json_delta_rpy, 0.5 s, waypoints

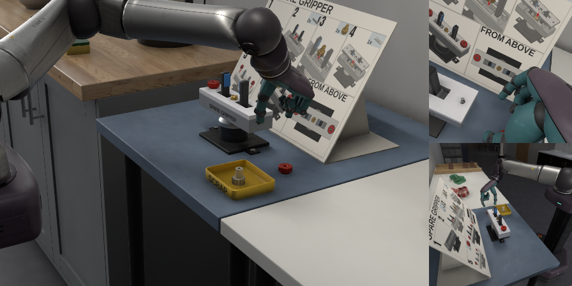R 629 5 104, -3 34 -94, 100 3 -3, 34, tips 15 13 124, 15 80 125, 6 44 74, -10 40 66, -21 39 59. Base. Camera -121 -1021 577, 47 79 -39, 86 -51 1

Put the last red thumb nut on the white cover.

{"arm": {"position": {"x": -0.5, "y": -43.7, "z": -59.0}, "rotation": {"roll": 13.2, "pitch": -0.2, "yaw": -1.5}, "thumb": {"thumb_x": 0.1, "thumb_y": 0.2, "thumb_z": 0.0}, "index": {"index_x": 0.0, "index_y": 0.2, "index_z": 0.0}, "middle": {"middle_x": 0.0, "middle_y": 0.0, "middle_z": 0.1}, "ring": {"ring_x": 0.0, "ring_y": 0.1, "ring_z": -0.4}, "little": {"little_x": 0.7, "little_y": 0.2, "little_z": -0.6}}, "base": {"forward": 0.0, "left": 0.1, "turn_left": 0.0}}
